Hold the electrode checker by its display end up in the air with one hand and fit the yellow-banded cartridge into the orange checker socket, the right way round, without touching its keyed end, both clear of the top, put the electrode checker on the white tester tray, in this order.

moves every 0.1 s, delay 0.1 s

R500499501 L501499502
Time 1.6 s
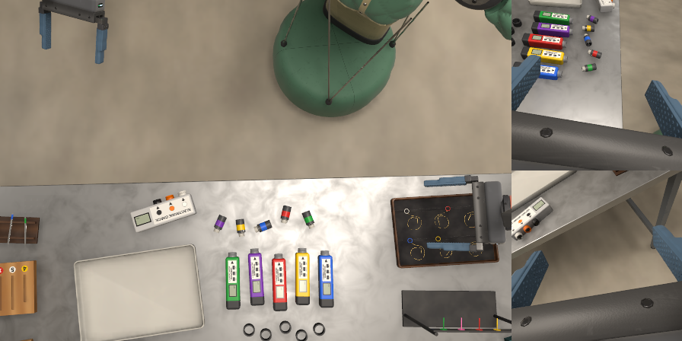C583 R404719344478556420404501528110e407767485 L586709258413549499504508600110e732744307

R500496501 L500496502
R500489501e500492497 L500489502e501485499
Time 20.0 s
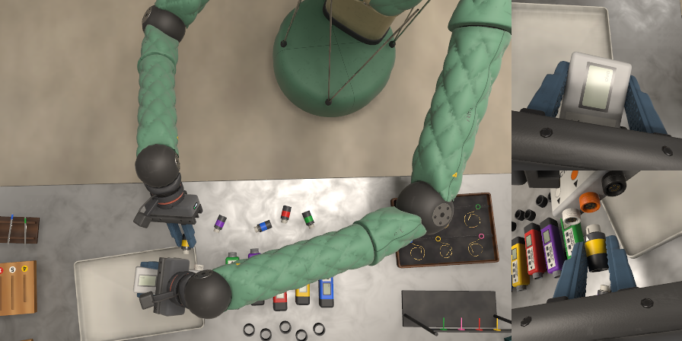C583 R462747241518564425406534507021e441775391 L439741223426567504508503600055e596730264

R500498496 L500497501
R501498499
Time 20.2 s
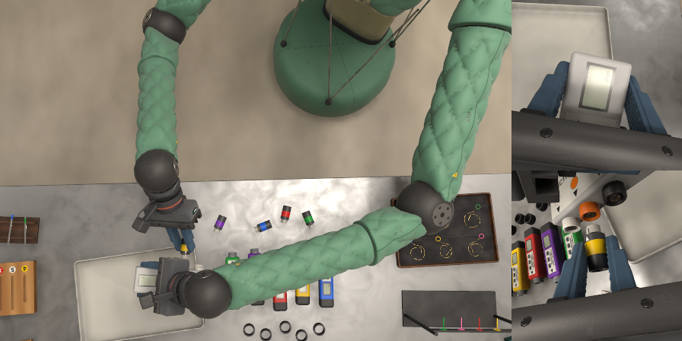C583 R462747239518564425406534507021e441774389 L439741223426567504508503600055e596730264

hold
hold
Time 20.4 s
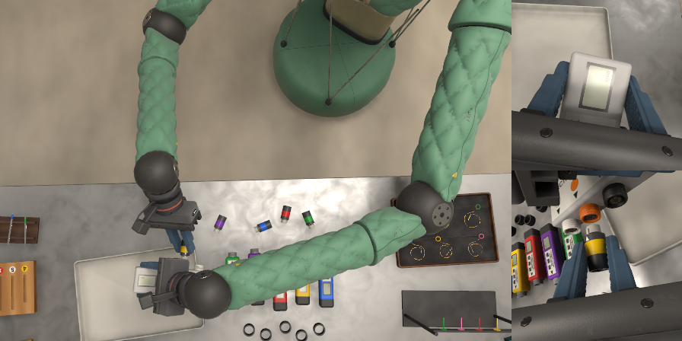C583 R462747238518564425406534507021e442774389 L438741223426567504508503600055e596730264

R500498501
hold
R499497499500500502500
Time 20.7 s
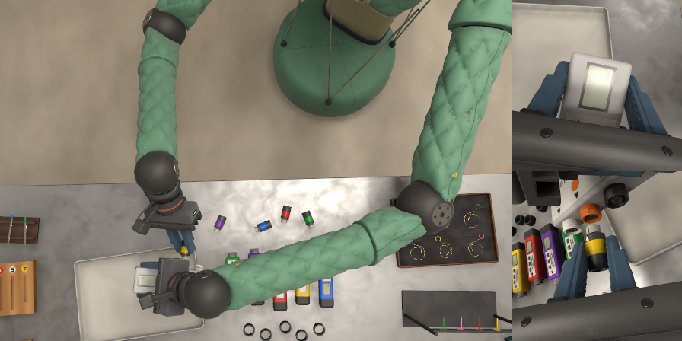C583 R462747238518564425406534507021e442774389 L438741223426567504508503600055e596730264

R499497497501500503500
R500497497
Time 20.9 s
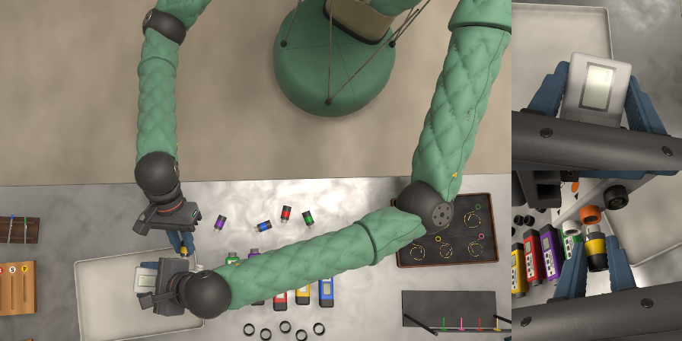C583 R462747238517565425406532507021e441773388 L438741223426567504508503600055e596730264

R500498497
R500498497
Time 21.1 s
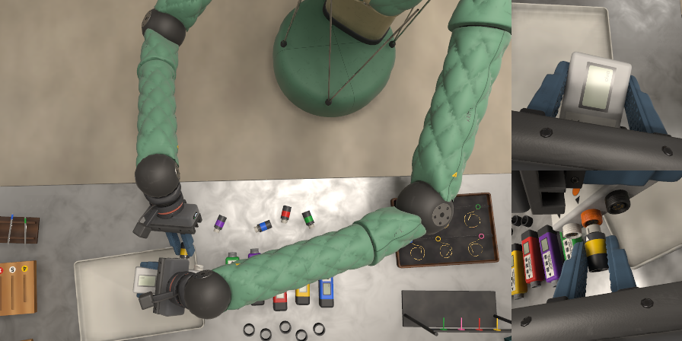C583 R462747237516565426405531507021e441772387 L438741223426567504508503600055e596730264

R500498497 L501498502
R500498497 L501498502500499500500
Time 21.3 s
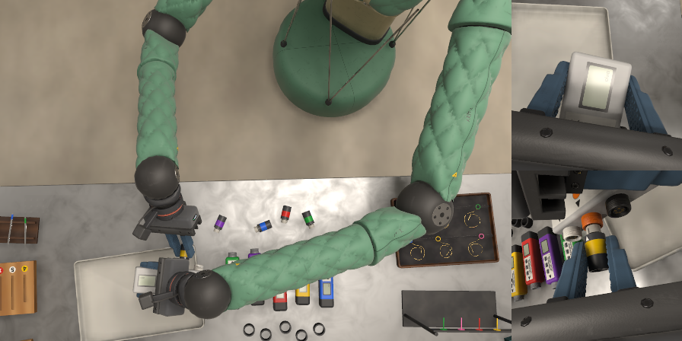C583 R462747236516565426405532507021e442772387 L438741223426567504508503600055e596730264

R500498497499500500500 L501498503501498500500
R499497496 L501498504
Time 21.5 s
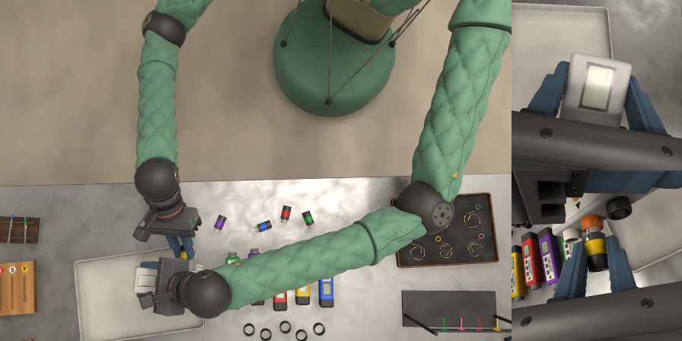C583 R462747235516566426405532507021e442771386 L439741223426567504508503600055e596730264

R499497496 L500498505502498500500
R498497495498501501500 L500499506502496500500
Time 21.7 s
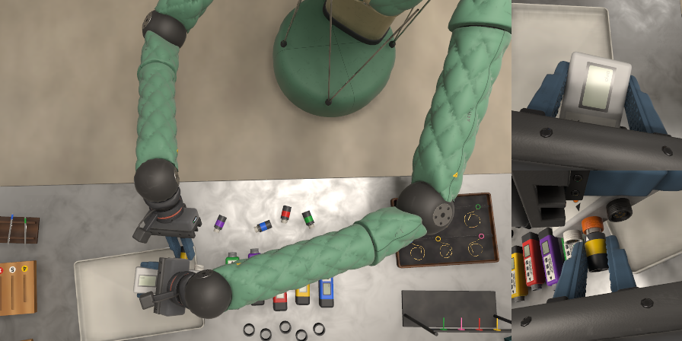C583 R462747235517566426405532507021e442771386 L439741223426567504508503600055e596730264

R498498494
R499497493 L500499507503496500500
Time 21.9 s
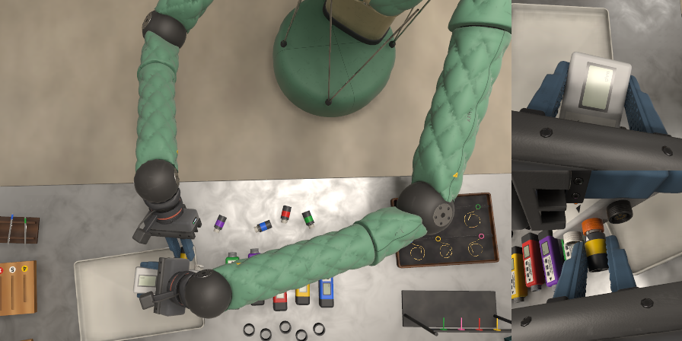C583 R462747234517566426405531507021e442771385 L439741223426567503507503600055e596730264

R498497492 L500499507504495500500
R498497494498501500500
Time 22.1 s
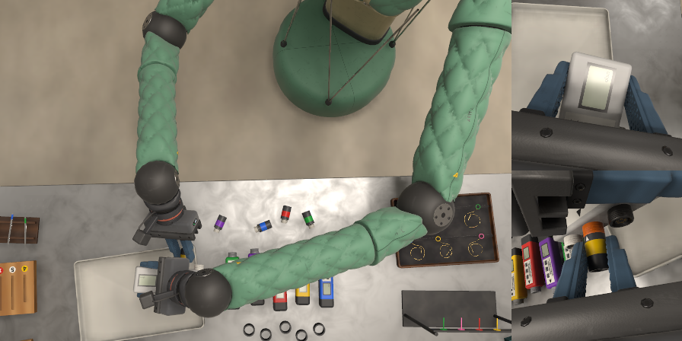C583 R462747234516565426405531507021e442771385 L439741223426567503507503600055e596730264

hold
L501500508
hold
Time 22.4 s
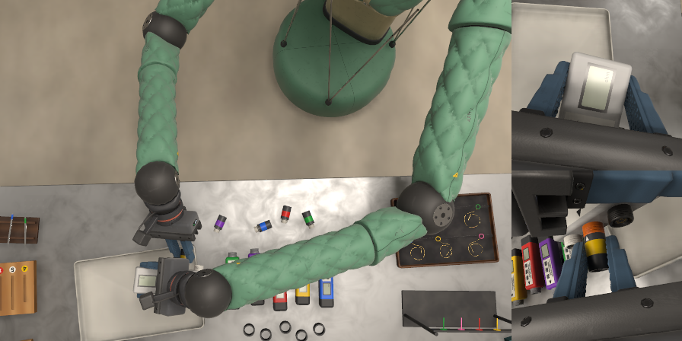C583 R462747233516565426405531507021e442771385 L439741223426567503506502600055e596730264

hold
R498497496 L501500506502497500500
R498497497 L501500504
R499497499499500500500 L501500503501499499500
R499497500 L501500502500500499500
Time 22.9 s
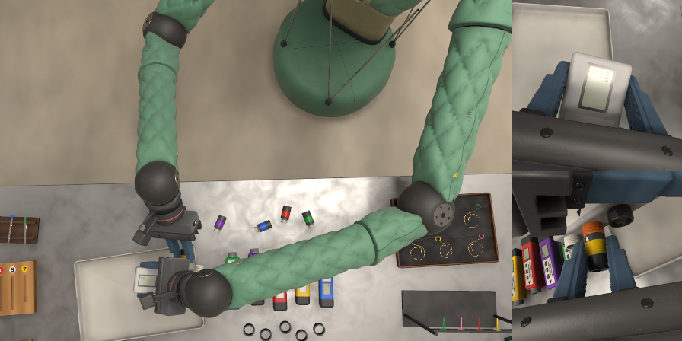C583 R462747233516565426405531507021e442771385 L439741223425567503506502600055e596730264

R499497502500500500500 L501499501499501500500
R499497503 L501499500
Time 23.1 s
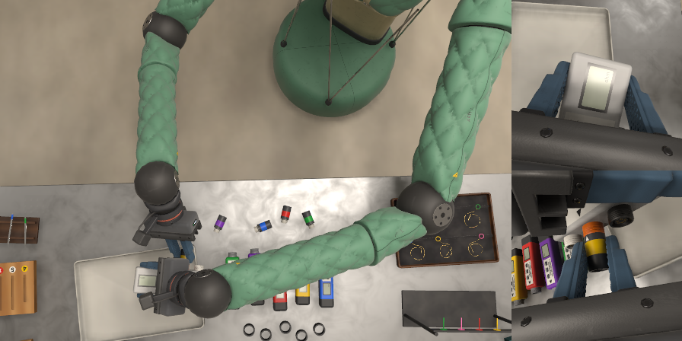C583 R462747233517565426405532507021e442771385 L439741223426567503506502600055e596730264

L501499499499502500500
hold
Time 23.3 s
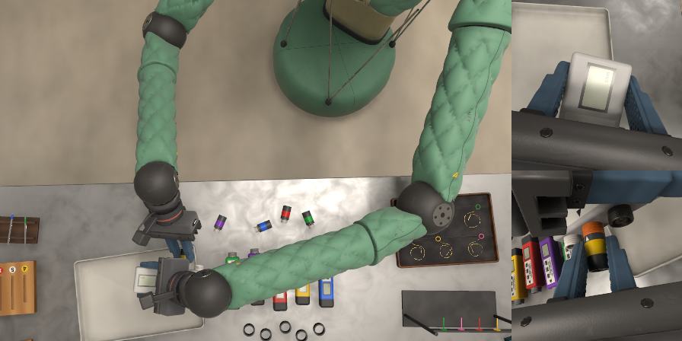C583 R462747233517565426405532507021e442771385 L438741223426567503507502600055e596730264

hold
hold
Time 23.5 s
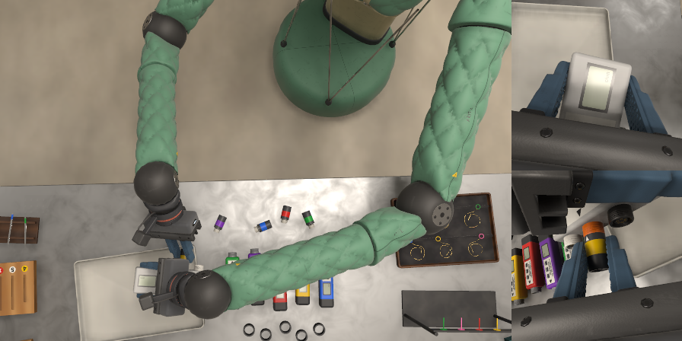C583 R462747233517565426405532507021e442771385 L438741223426567504507502600055e596730264

L502498501499500500500
R500497502500501500514
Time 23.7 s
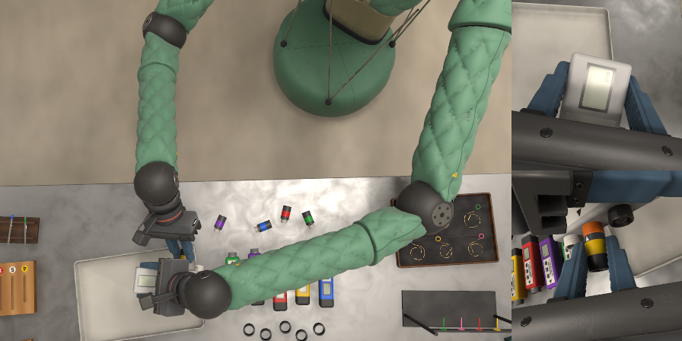C583 R462747233517565426405532507021e442771385 L438741223426567504507502600055e596730264

R499497501
L501498501500500500500
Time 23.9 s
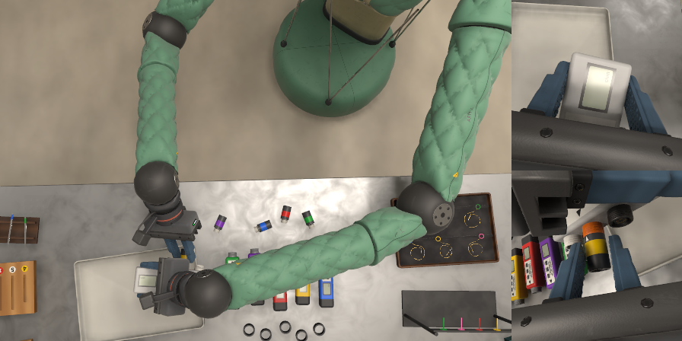C583 R462747233516565426406532507035e442771385 L439741223426567503507503600055e596730264

R500498501
R500497502
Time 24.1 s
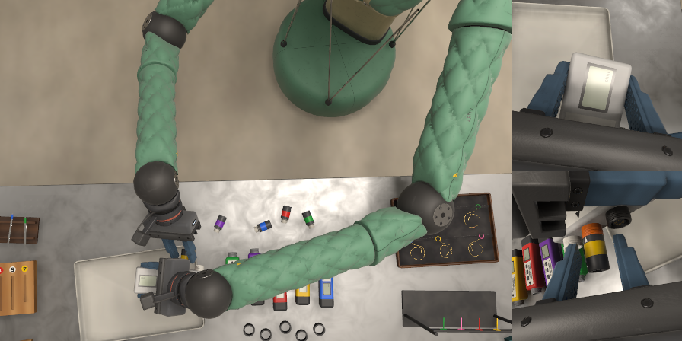C583 R461747233516565426406532507035e442771385 L439741223426567504507503600055e596730264

R499493507
R498487514
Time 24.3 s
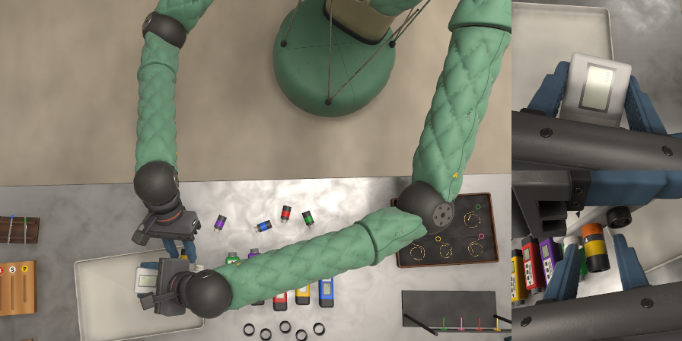C583 R461747234516565426405532507035e442771385 L439741223426567504507503600055e596730264

R495479524
R493471532499500500525
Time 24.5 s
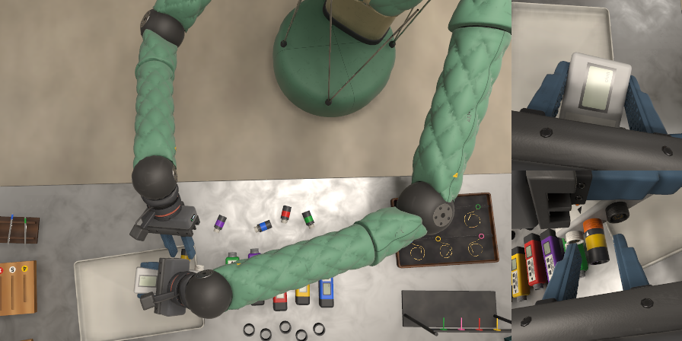C583 R461744237516565426405532508035e441770386 L439741223426567504507503600055e596730264

R492468536e488497513
R493469534e489496511
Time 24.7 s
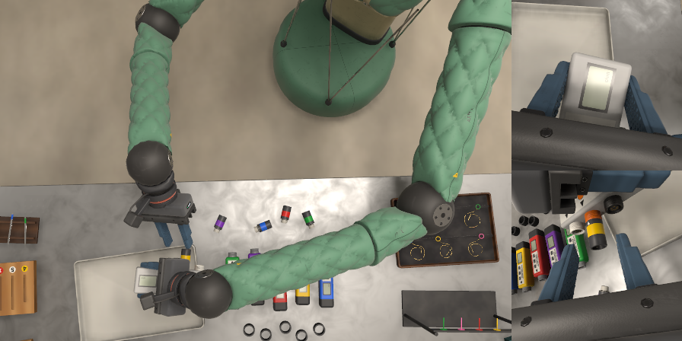C583 R459737244516565425405532507051e438770389 L439741223426567504507503600055e596730264

R496477526e492496507 L500498501
R497484517e494497504
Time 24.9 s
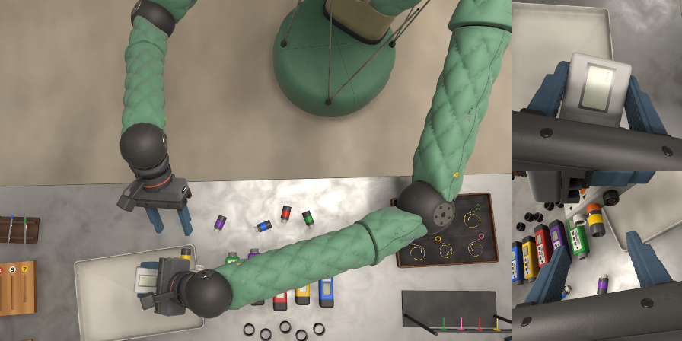C583 R457732251516565425405532507060e435769393 L439741223426567503507503600055e596730264

R499491509e498498500
Re501499498 L501498501
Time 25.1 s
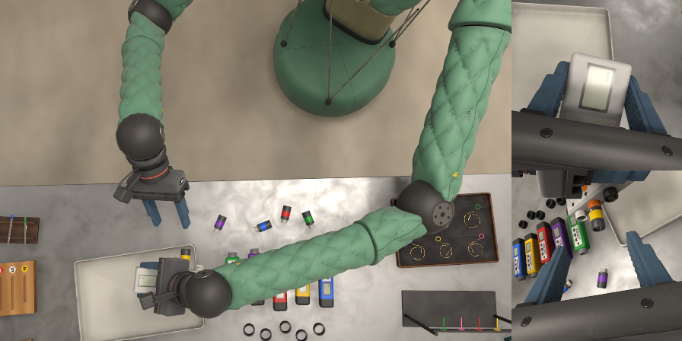C583 R457729254516565425405532507060e433768394 L438741223426567503507503600055e596730264

hold
hold
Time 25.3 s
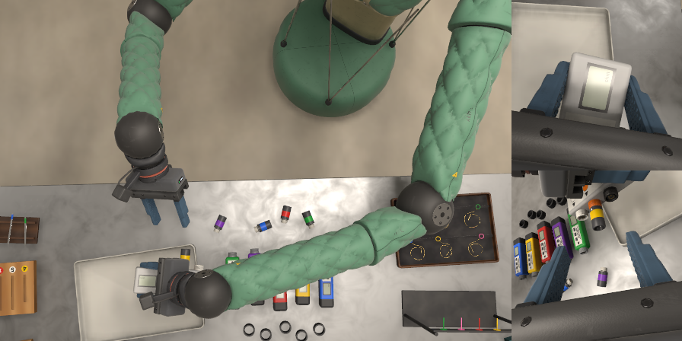C583 R457729254516565426405532507060e433768394 L438741223426567504507503600055e596730264

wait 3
R502498500 L502497500
hold
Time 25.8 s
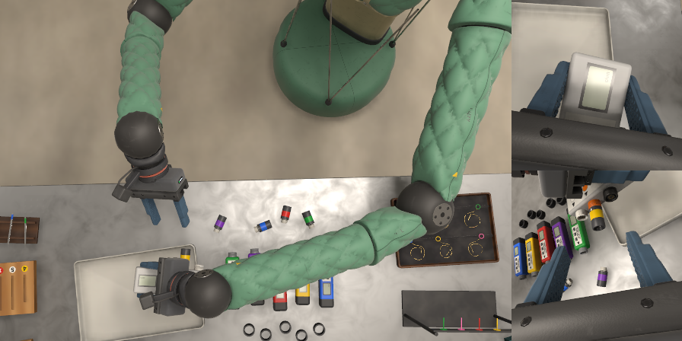C583 R457729254516565426405532507060e433768395 L438741223426567504507503600055e596730264

hold
L501498501
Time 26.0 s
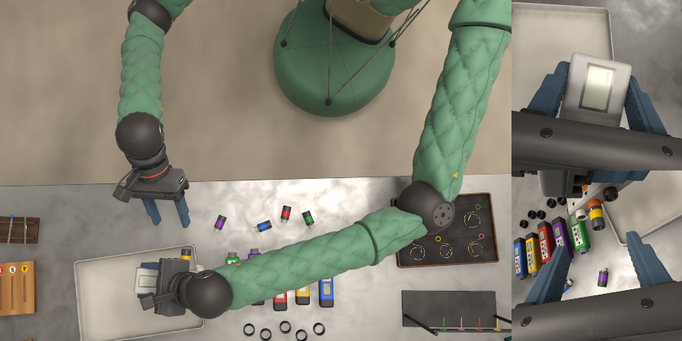C583 R457729254516565426405532507060e433768394 L439741223426567503507503600055e596730264

hold
L499500500500500499500
L497503498500499497500
L492509495500498495500
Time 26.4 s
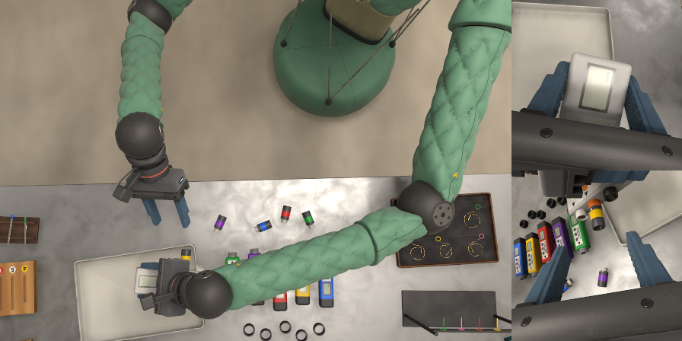C583 R457729254516565426405532507060e433768394 L439741222426567504507503600055e596730264

L487516491501497492500
L481523488501496489500
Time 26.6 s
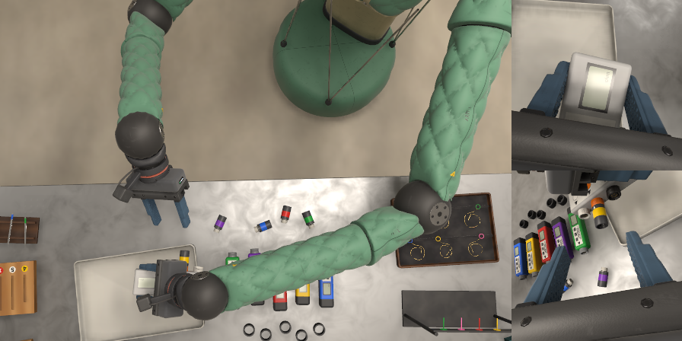C583 R457729254516565426405532507060e433768394 L437744221428569503506502600055e593729265

L477530484501495486500
L477533484500495485500
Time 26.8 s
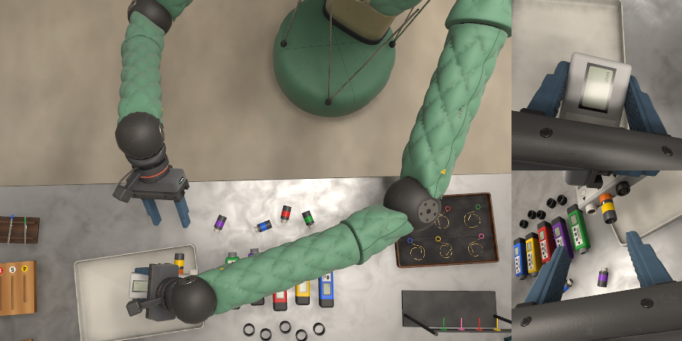C583 R457729254516565426405532507060e433768394 L433749218433574502504501600055e586727267

L482531487500495488500
R501498501 L488530491500496491500
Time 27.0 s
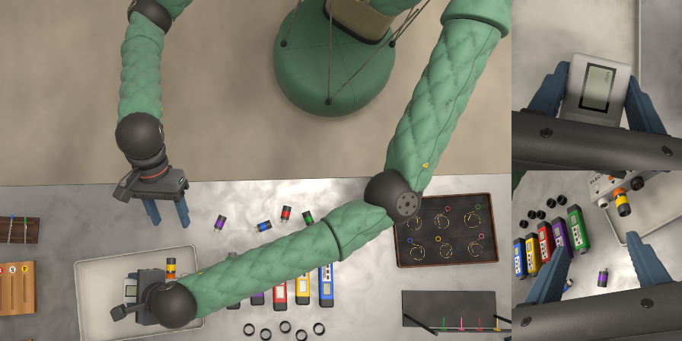C583 R457729254516565426406532507060e433768394 L428756215441581501501500600055e574724271

L494529494500497494500
L499527498
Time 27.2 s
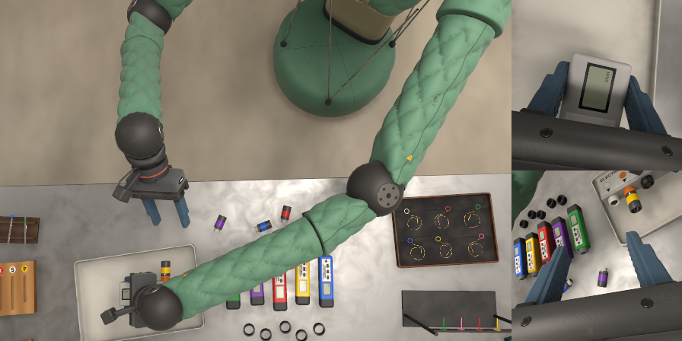C583 R457729254516565426406532507060e433768394 L425763212446584500498499600055e566722275

L502523500
L503517501
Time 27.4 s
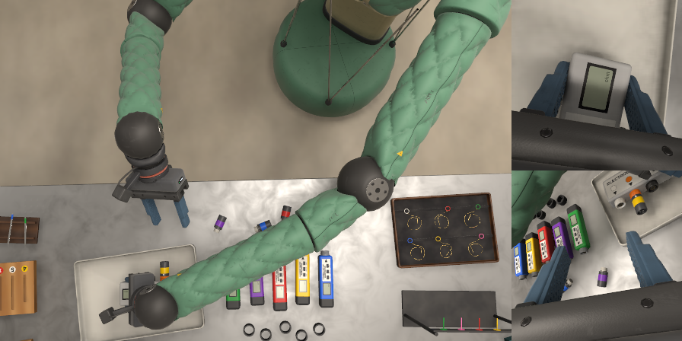C583 R457729254516565425406532507060e433768394 L424769212449586499496499600055e562723277

R502498500 L502510501
L502505501
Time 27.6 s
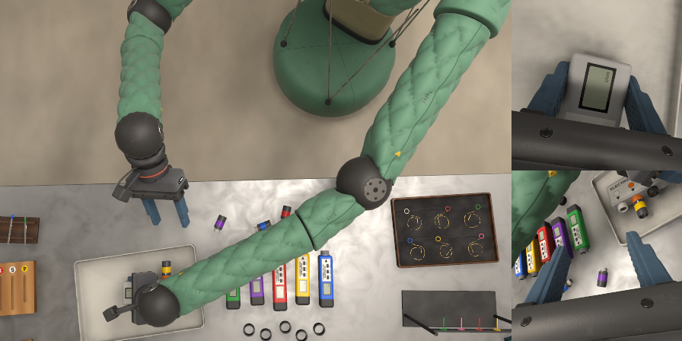C583 R457729254516565426406532507060e433768394 L424774212449586499497499600055e562726277

R502498501 L502502502
hold
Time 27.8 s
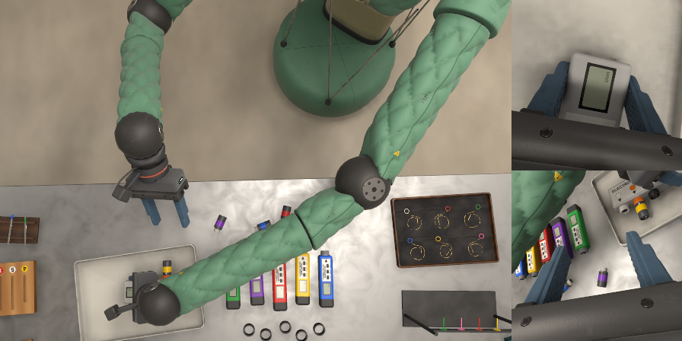C583 R457729254516565426406532507060e433768394 L424776212448586499497499600055e562726278

L502499501500500499500
R501499500
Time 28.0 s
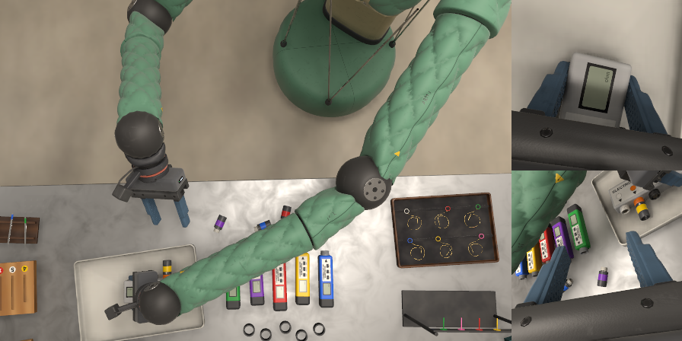C583 R457729254516565425406532507060e433768394 L424776212448586498496500600055e562727278

hold
hold
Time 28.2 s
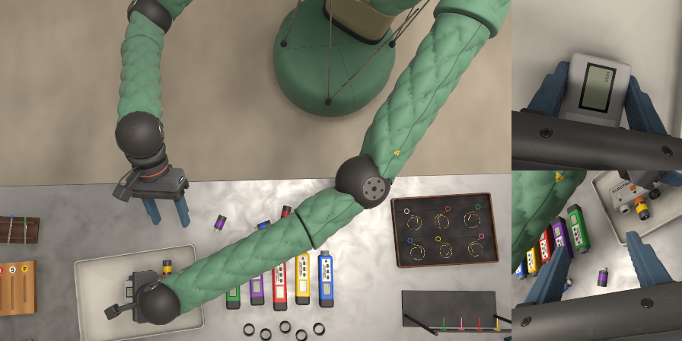C583 R457729254516565426406532507060e433768394 L424776212449586498497500600055e562726278

L502500501500500500516
hold
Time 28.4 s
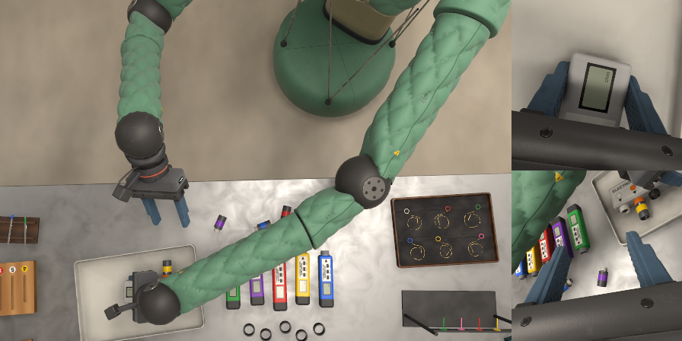C583 R457729254516565426406532507060e433768394 L424776212449586498497500600055e562726278

hold
hold
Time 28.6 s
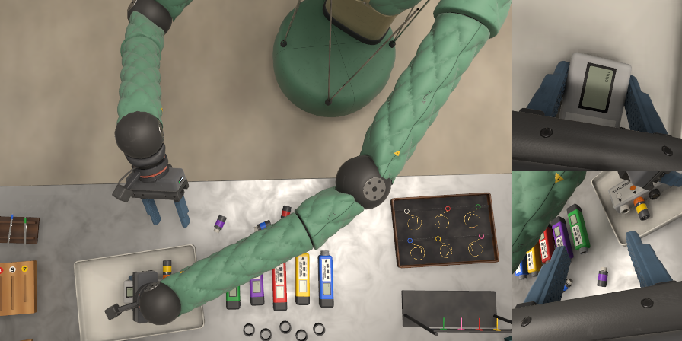C583 R457729254516565426406532507060e433768394 L424776212448586498497500600065e562727278

hold
hold
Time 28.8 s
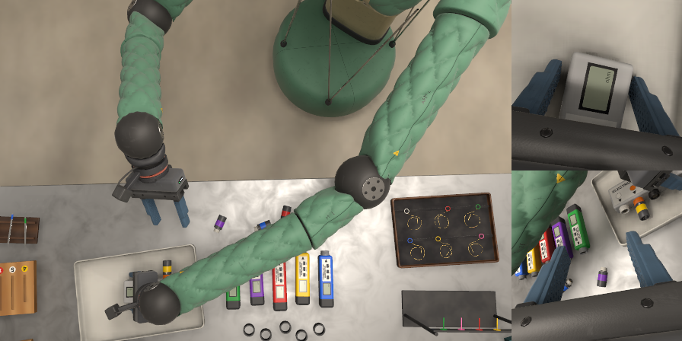C583 R457729254516565426406532507060e433768394 L424776212449586499497500600071e562727278

L504495501
L506491501
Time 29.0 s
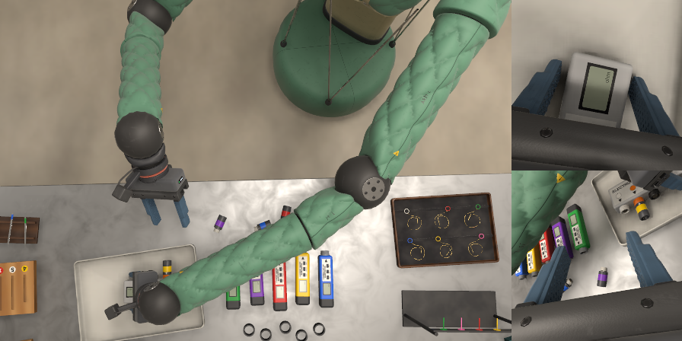C583 R457729254516565426406532507060e433768394 L424776212449586498497500600071e562727278

L510484501
L514476501
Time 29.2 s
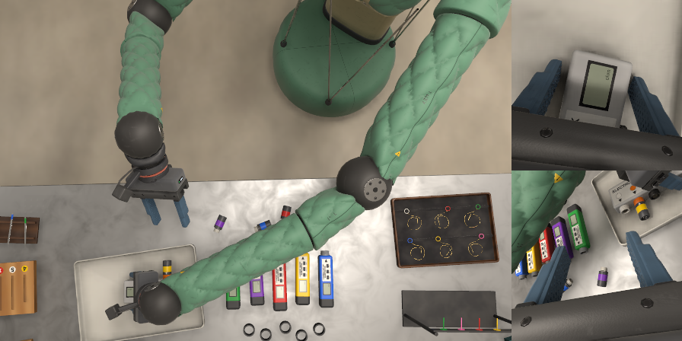C583 R457729254516565426406532507060e433768394 L424775212449586498496500600071e563726277

L518468500
L519462501
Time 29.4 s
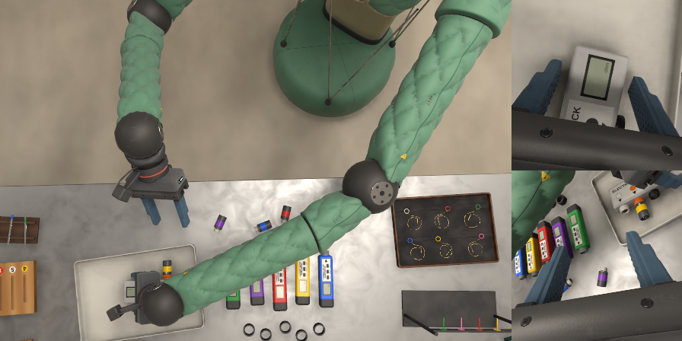C583 R457729254516565426406532507060e433768394 L427771212449586498496500600071e567725275

L518459502
L516458501
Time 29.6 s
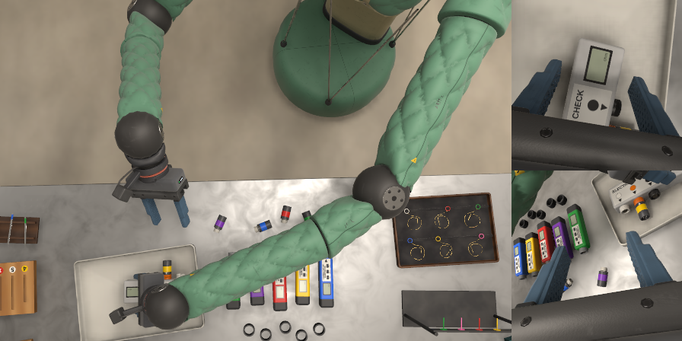C583 R457729254516565426406532507060e433768395 L430764212449586498496500600071e572723272

L511464501
L508475501
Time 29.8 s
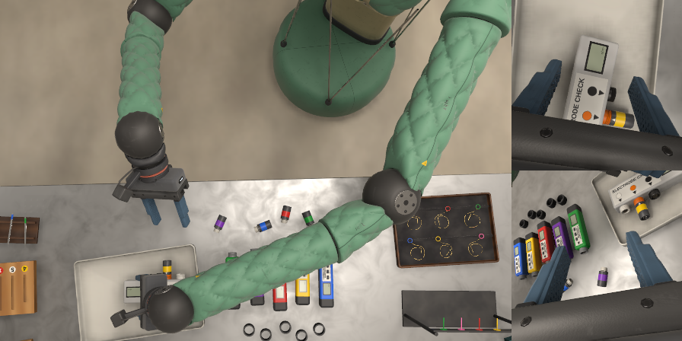C583 R457729254516565426406532507060e433768395 L434755212449586498496500600071e576720269

L505486502
L503494501
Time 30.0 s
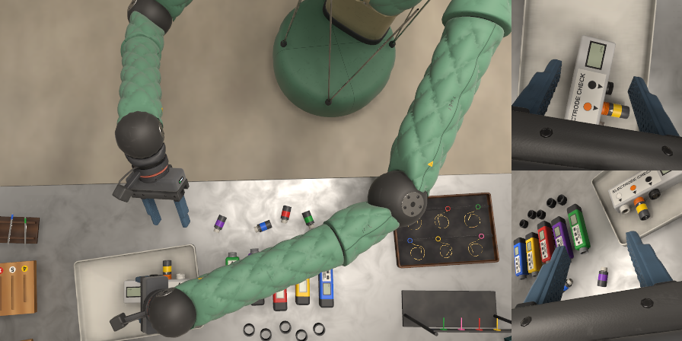C583 R457729254516565426405532507060e433768394 L435750212449586498497500600071e577717268

hold
hold
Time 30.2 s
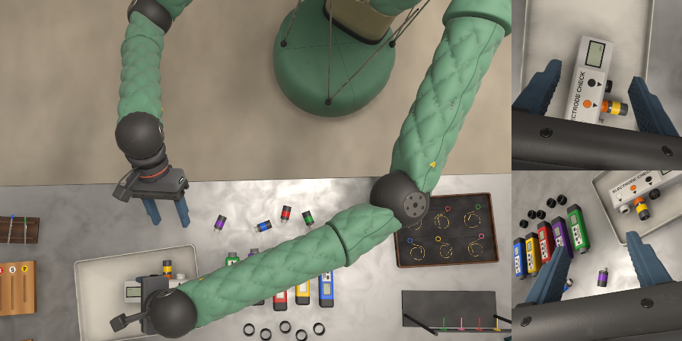C583 R457729254516565426406532507060e433768394 L436749212449586498497500600071e578717268

hold
hold
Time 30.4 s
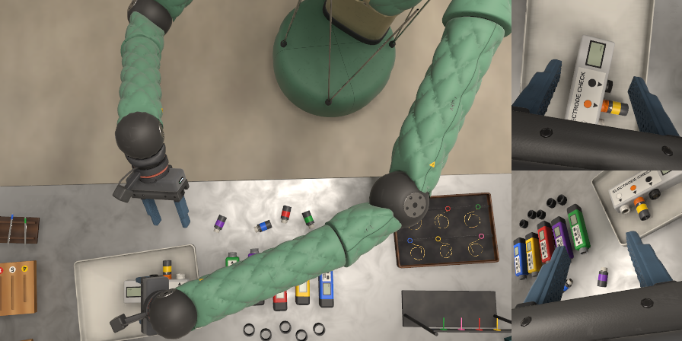C583 R457729254516565426406532507060e433768394 L436749212449586498497500600071e578717268

hold
L501498501
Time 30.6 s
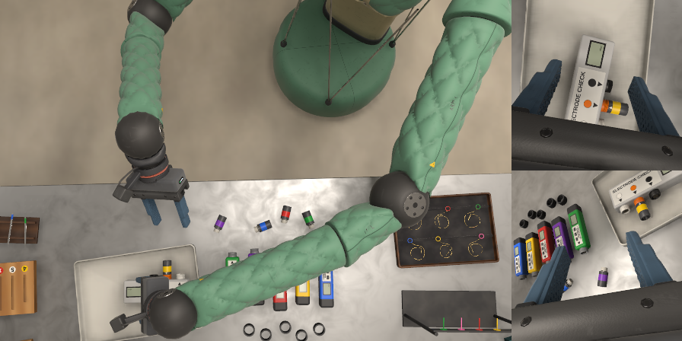C583 R457729254516565426405532507060e433768394 L436749212449586498497500600071e578717268

hold
hold
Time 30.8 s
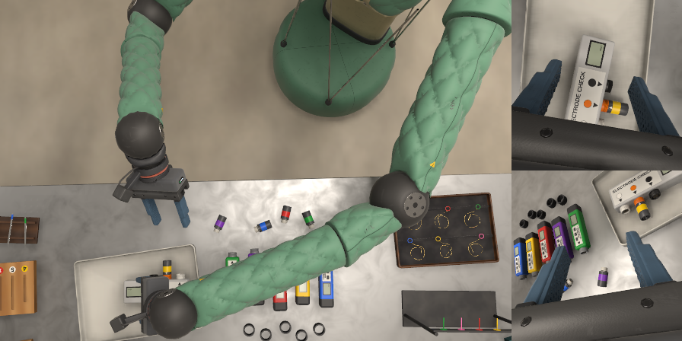C583 R457729254516565426405532507060e433768394 L436749212449586498497500600071e578717268

hold
